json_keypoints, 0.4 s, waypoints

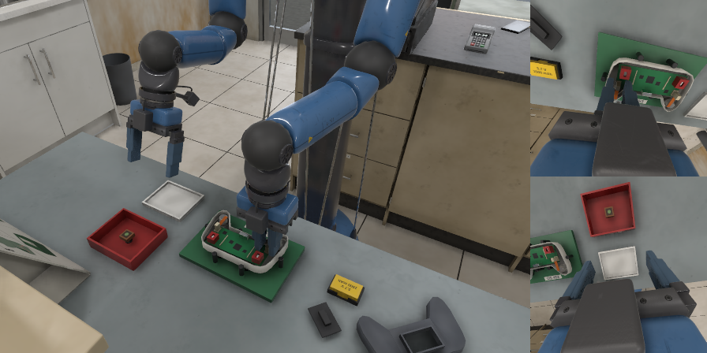R 506 -145 987, 35 0 -94, 0 -100 0, 94. L 529 142 922, 0 0 -100, 2 -100 0, 19. Base. Camera 934 371 1472, -67 -38 -64, -50 87 0
{"right": {"points": [463.8, -144.5, 1099.7, 505.5, -87.6, 987.1, 505.9, -201.6, 987.4]}, "left": {"points": [529.7, 141.7, 1041.8, 529.7, 122.8, 921.8, 529.0, 161.6, 921.9]}, "base": [0.0, 0.0, 0.000]}

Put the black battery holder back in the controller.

{"right": {"points": [464.3, -144.4, 1099.2, 505.8, -87.5, 986.6, 506.3, -201.5, 986.8]}, "left": {"points": [529.2, 141.9, 1050.2, 529.1, 122.9, 930.2, 528.3, 161.7, 930.3]}, "base": [-0.1, 0.0, 0.000]}
